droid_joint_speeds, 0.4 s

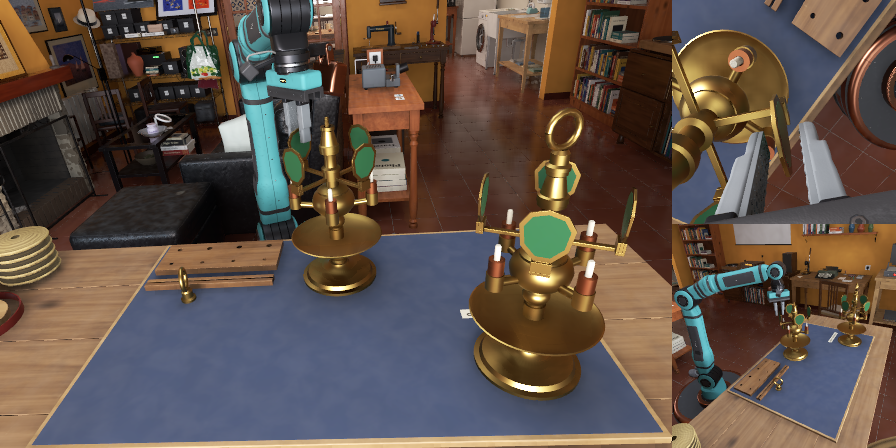R joints -35 -3 83 0 100 -116, 508 312 1154, 0 0 -100, -48 -88 0, 24. Base. Camera 1294 641 1405, -83 -29 -47, -28 96 -8

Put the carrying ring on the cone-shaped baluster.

[0.02, 0.06, -0.25, 0.00, 0.20, 0.04, 0.67, 0.000, 0.000, 0.000]
